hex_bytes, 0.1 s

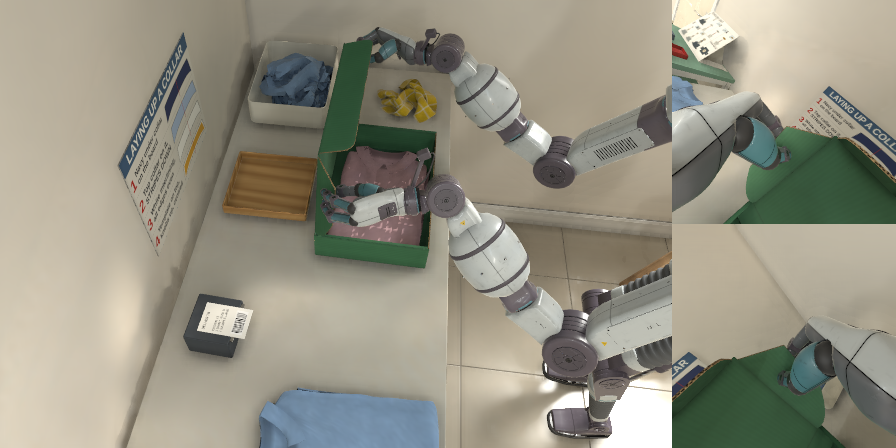R 54 990 1309, -88 31 -35, -39 -8 92, 0, tips 20 49 152, 29 68 153, 6 71 155. L -10 988 824, -76 31 56, 61 6 79, 0, tips 20 -48 153, 30 -66 155, 5 -69 155. Base. Camera 1290, 0 80 60, 100 0 0

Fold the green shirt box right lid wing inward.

7F97B87ED784802840FFF8008008008008008008008008007FE84B7E888780D7C4FFF800800800800800800800800800800800800
